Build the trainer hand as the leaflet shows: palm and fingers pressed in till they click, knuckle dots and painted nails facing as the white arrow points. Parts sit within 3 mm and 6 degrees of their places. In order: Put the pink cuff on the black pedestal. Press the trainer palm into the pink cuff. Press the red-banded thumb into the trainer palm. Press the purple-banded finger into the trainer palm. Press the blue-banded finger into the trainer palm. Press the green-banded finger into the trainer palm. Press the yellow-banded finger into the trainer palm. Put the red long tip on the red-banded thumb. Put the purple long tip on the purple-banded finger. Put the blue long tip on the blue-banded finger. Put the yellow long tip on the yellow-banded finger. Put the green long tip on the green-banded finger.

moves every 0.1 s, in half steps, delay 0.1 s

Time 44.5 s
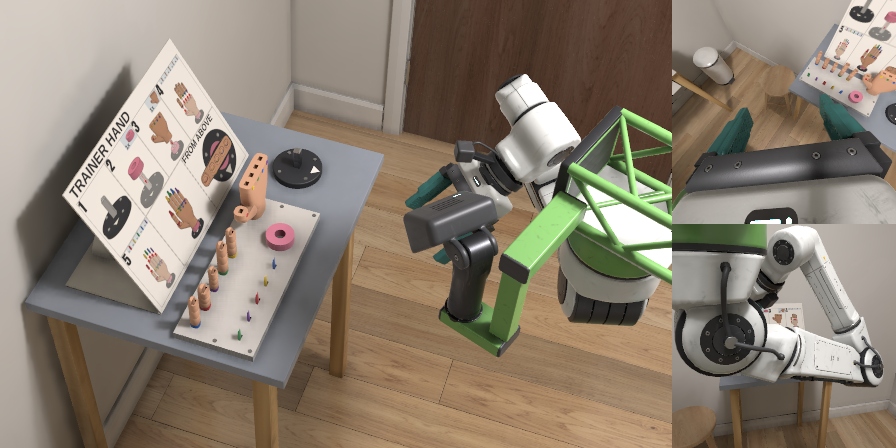C550 R542822521430568478462490592094e602851575

hold
R500494500
R500484500e500484500
R500468500e500470498
R500454500e500456500
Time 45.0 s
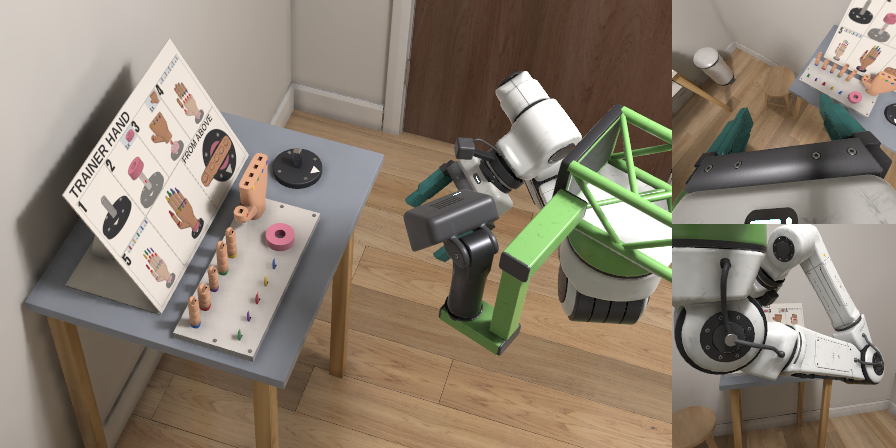C550 R542820521430568478462490592094e602849576

R500446500e498442506
R500450500e498446506
R500460498e500460500
R500460498e500462498
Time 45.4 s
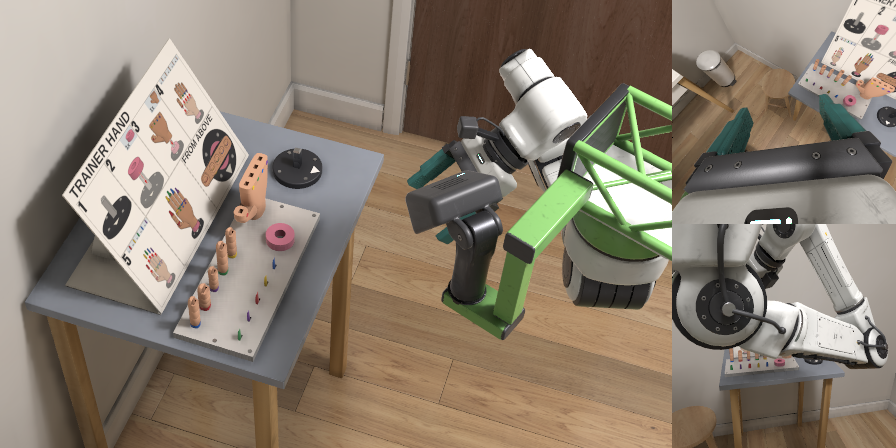C550 R542809521430568478462490592094e602839577

R502456500e500458498
R502454500e500456500
R500456500e500456500
R500458500e500460500
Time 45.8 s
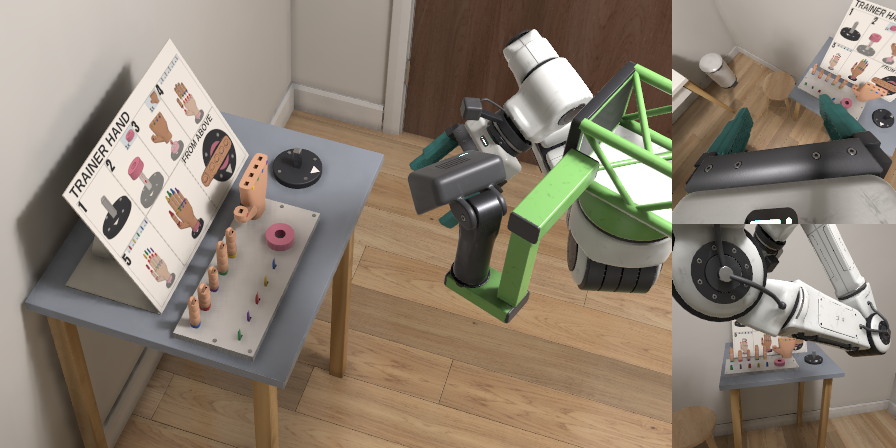C550 R542800521430568478462490592094e602830576

R500468500e502472494
Re502488492
hold
hold
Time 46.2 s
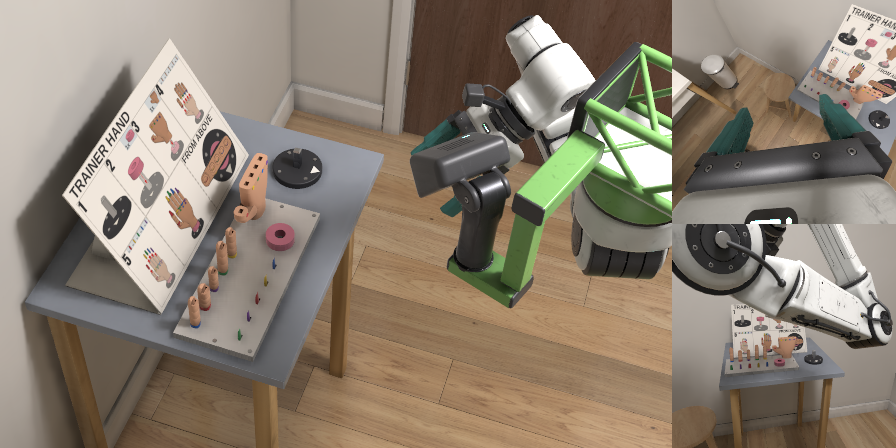C550 R542795521430568478462490592094e602824575

R500496500
hold
hold
B500499501
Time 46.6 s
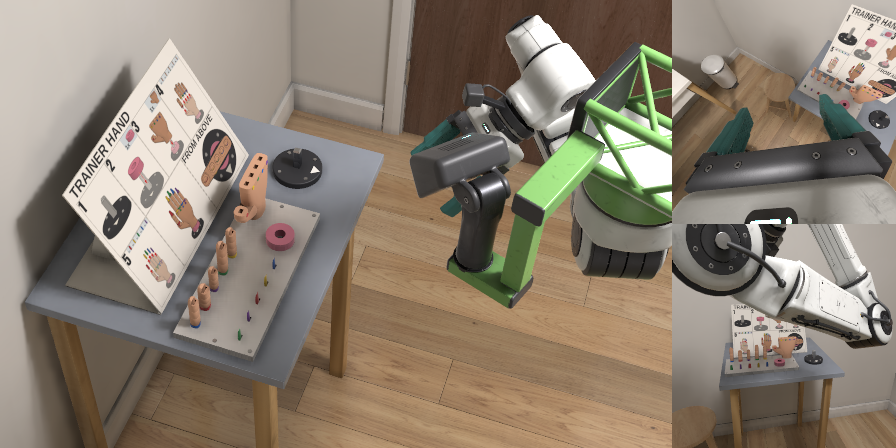C550 R542795521430568478462490592094e602824576

B502494504
B505486509
B508477514
B511469519
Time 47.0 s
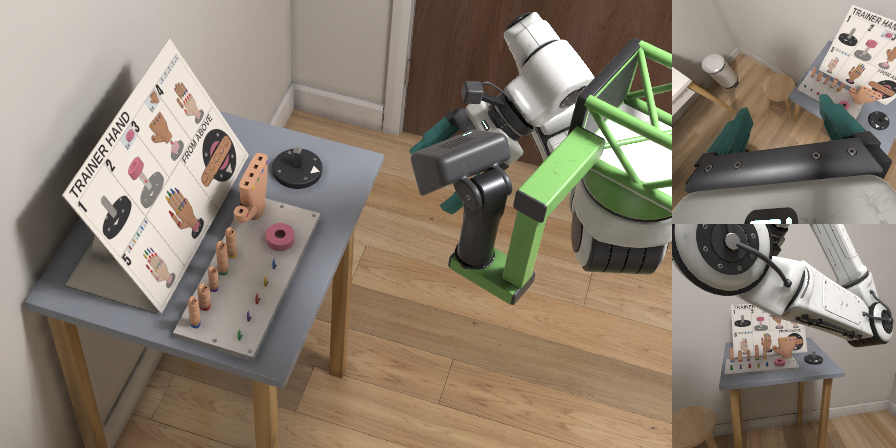C550 R542795523430568477460490591094e601824578

B514462524
B517456529
B519450533
B521445536
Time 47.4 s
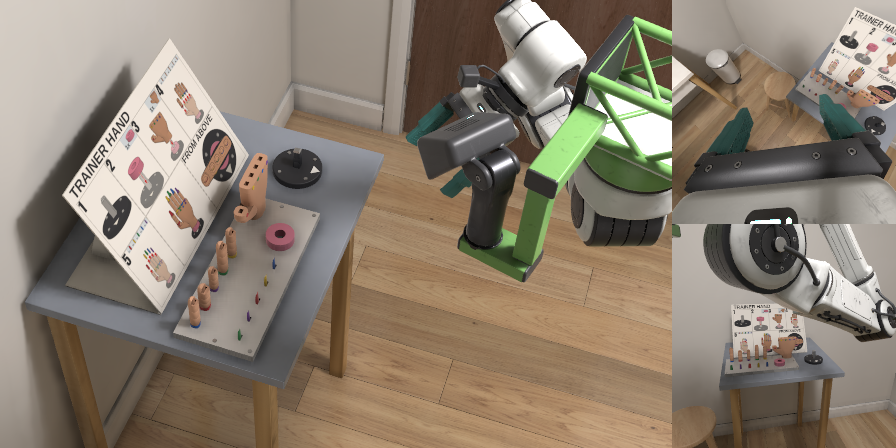C550 R541795530432568472453490588094e597824589

B523440538
B524437540
B524436542
B525436542
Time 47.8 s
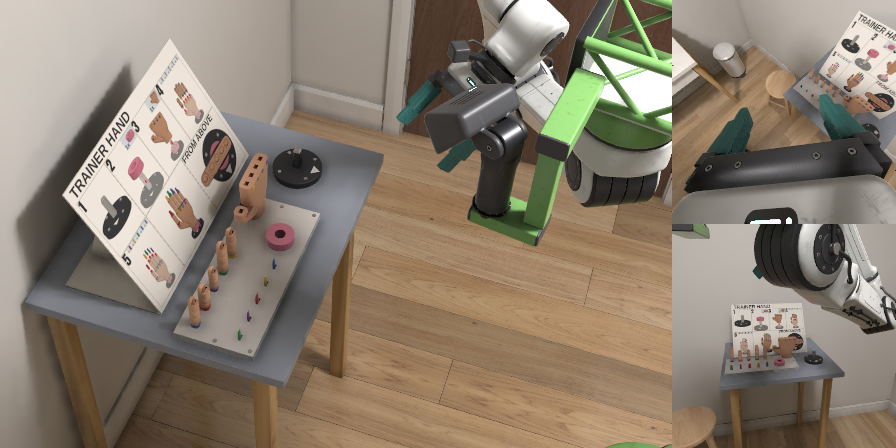C550 R539795542436568464443490581094e587824606

B525436541
B524437540
B523440539
B521444536
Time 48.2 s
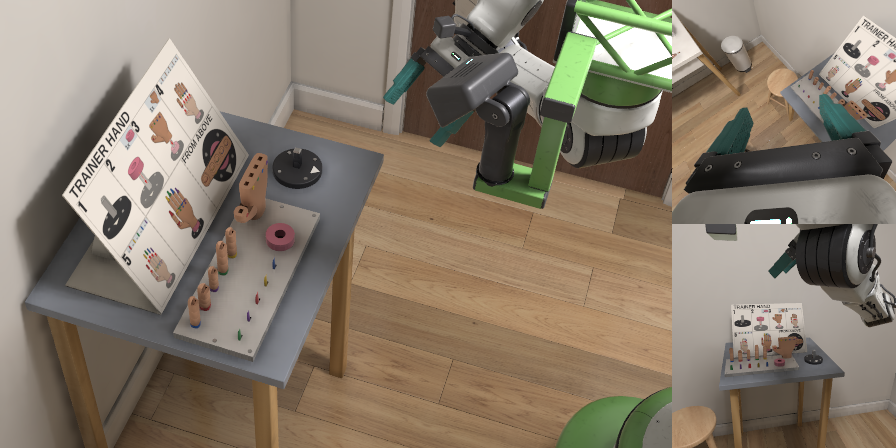C550 R535795554441568456433490574094e575824623

B519449533
B517454529
B514461525
B511469520
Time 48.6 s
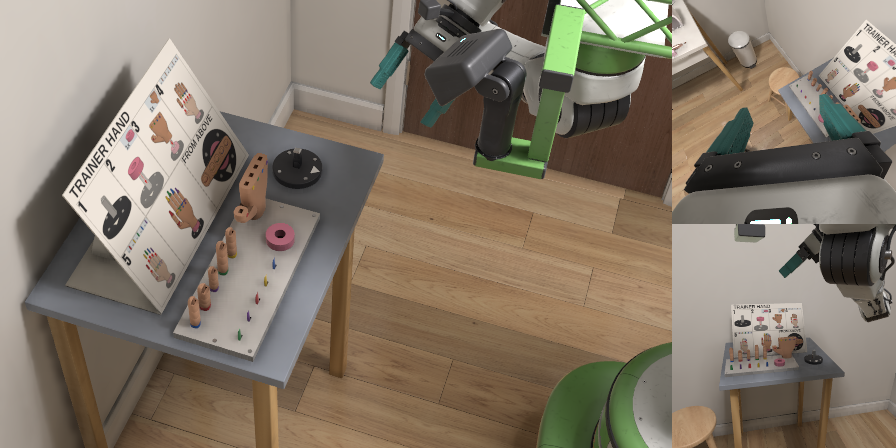C550 R531795562445568451426490567094e564824636

B508477515
B506485510
B503493504
hold
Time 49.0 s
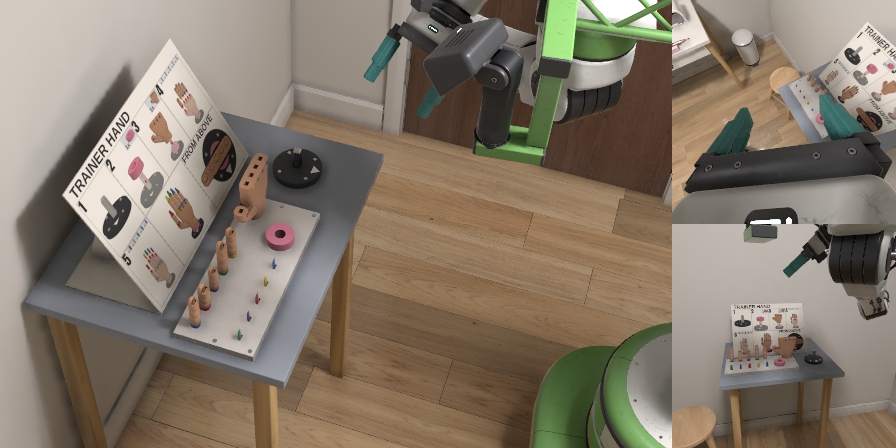C550 R529795566447568448424490564094e558824642

hold
hold
R496506502500500500476e510506502
R492516502500502500500e522512505
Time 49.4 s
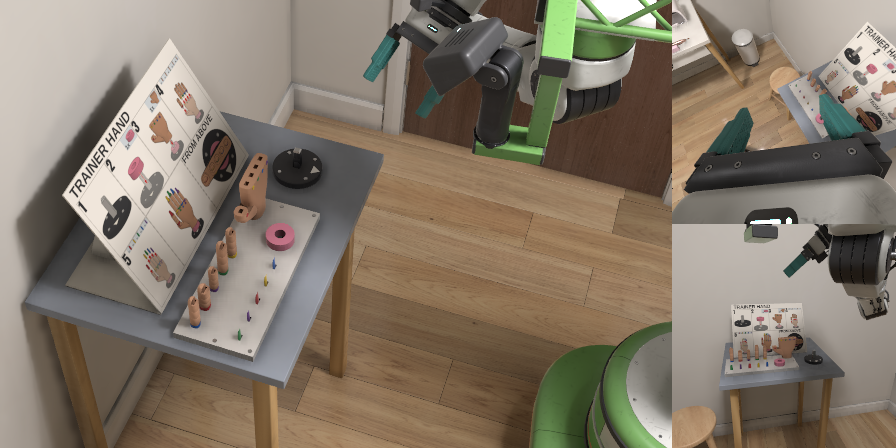C550 R529795566447568448424490564094e558824642

R480534505500506498500e542526505
R468556511500510496500e564538506
R453582517500514494500e588548507
R443602520500520492500e590558495
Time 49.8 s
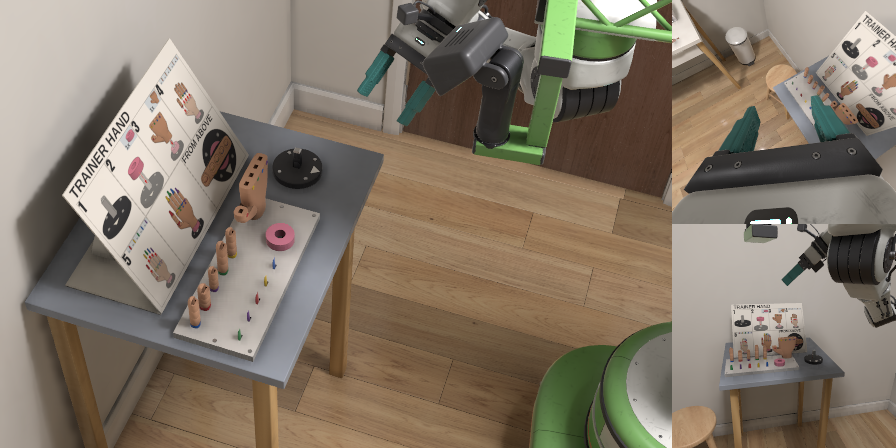C550 R524805567446569451427491568070e566829643

R435612524500524492500e571576468
R435616524500526492500e554590446
R435616524500530492500e546590437
R435616524500532492500
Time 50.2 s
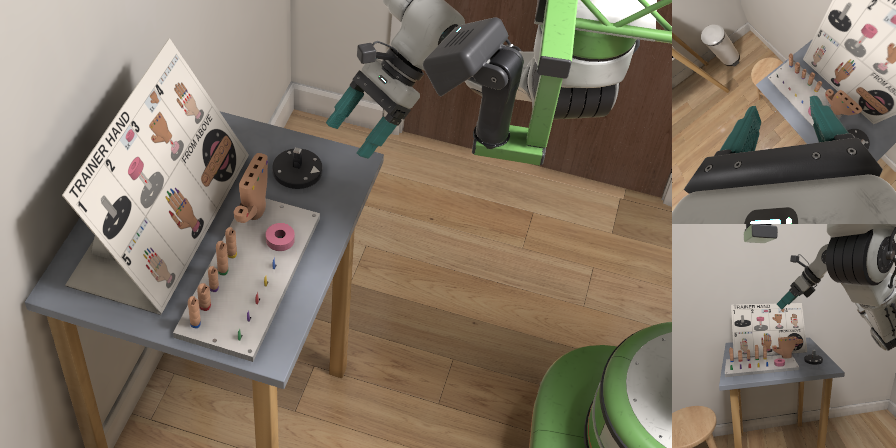C550 R511828572443572460439495579070e581844637

R435618524500532494500
R437618524500532494500
R439618522500530494500
R441620522500530494500
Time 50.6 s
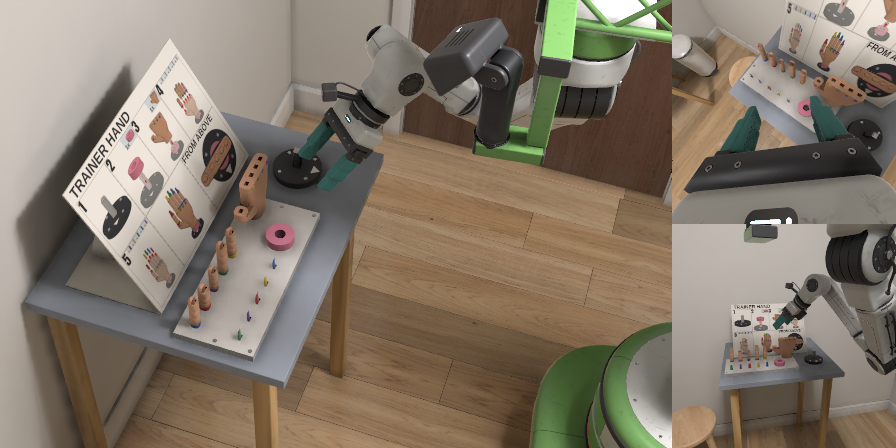C550 R497853577439575473458498591070e590859623

R445622520500528496500
R449620518500526498500
R459612517500522498500e519526451
R472602513500518498500
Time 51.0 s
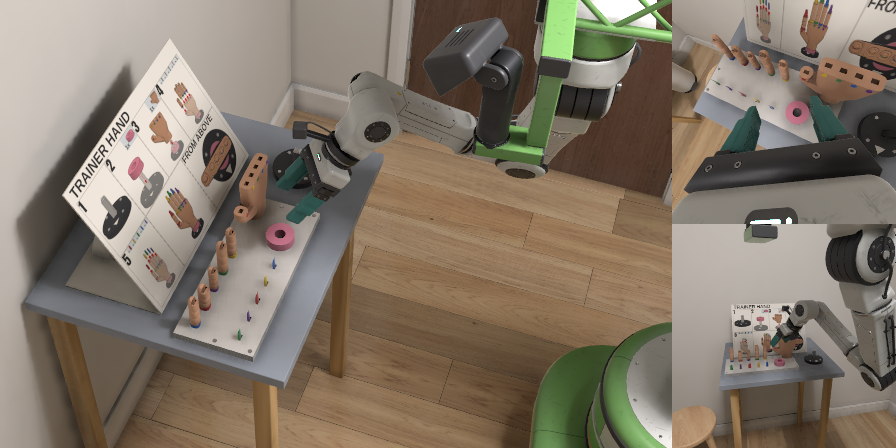C550 R486878581437576485476500597070e595867611

R486578508
R496554502500504500500
R500532500
R500518500
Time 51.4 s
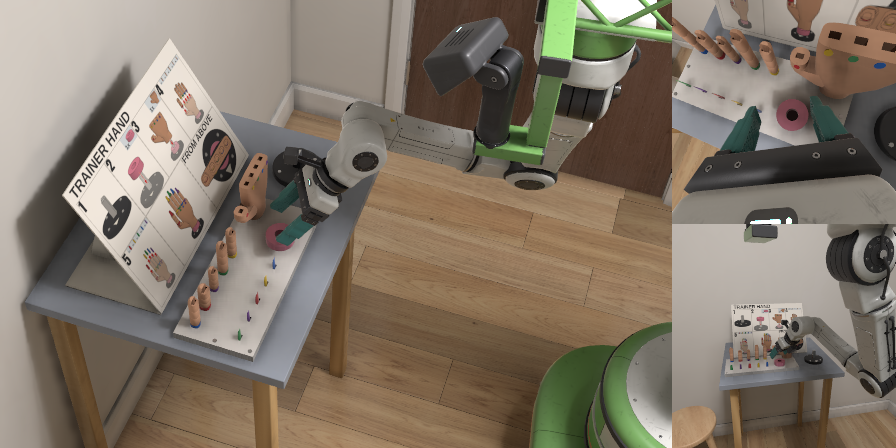C550 R483893582437577489482500598070e598870606

R500508502
hold
hold
R494508506500500500496
R486520514e496504494
